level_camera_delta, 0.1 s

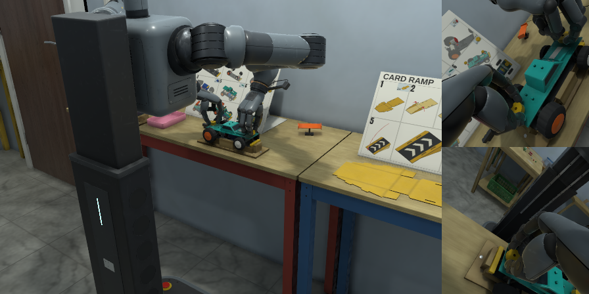R 88 590 1452, -2 100 -3, -65 -3 -76, 16, tips 17 30 123, 25 62 124, 6 62 124, -13 41 62. L -53 588 1557, 4 100 3, -90 5 -43, 16, tips 17 -31 123, 25 -63 124, 6 -63 124, -13 -41 62. Base. Camera 673, -2 41 91, 100 4 0

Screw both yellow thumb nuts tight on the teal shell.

R500499500500555501485t502516495i499490497m500492497r500500497 L499500498500555501485t502483494i499508498m500507497r500500497 B500500500
